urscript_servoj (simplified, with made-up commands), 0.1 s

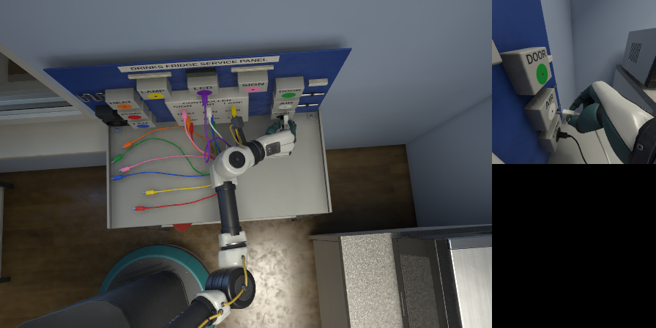R joints 8 45 77 -20 -69 129, 447 -698 186, 57 -44 -70, -39 -89 25, 1, tips 15 35 124, 16 58 125, 6 45 62, -10 43 56, -22 42 51. Torso joints 440. Base. Camera 185 -498 1270, 17 -5 -98, -30 -95 0
servoj([0.1470, 0.7935, 1.3448, -0.3489, -1.1992, 2.2442])
rq_move(251)
set_thumb([0.015, 0.035, 0.124])
set_index([0.016, 0.058, 0.125])
set_middle([0.006, 0.045, 0.062])
set_ring([-0.010, 0.043, 0.056])
set_little([-0.022, 0.042, 0.051])
set_torso([0.440])
set_base([0.000, 0.000, 0.0000])

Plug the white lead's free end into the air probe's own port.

servoj([0.1624, 0.7867, 1.3274, -0.3559, -1.1906, 2.2365])
rq_move(255)
set_thumb([0.017, 0.042, 0.122])
set_index([0.017, 0.051, 0.123])
set_base([0.000, 0.000, 0.0003])
